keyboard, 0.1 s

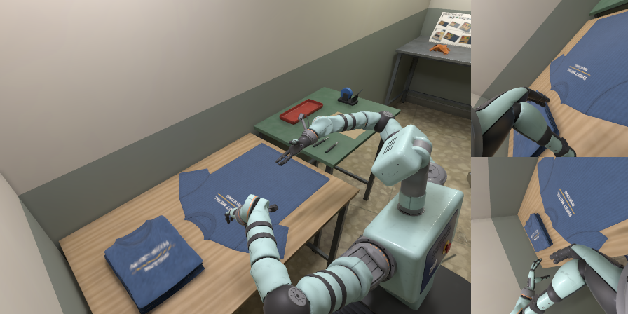R 140 638 849, -64 -28 -72, -43 90 3, 81, tips 13 -10 103, 18 89 104, 3 90 105. L -39 785 627, 0 100 0, 66 0 -75, 81, tips 13 10 103, 18 -89 104, 3 -90 105. Base. Camera 1027, -4 61 79, 100 7 0

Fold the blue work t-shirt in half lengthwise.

R> a5 r16 w34 k17 e6 l1
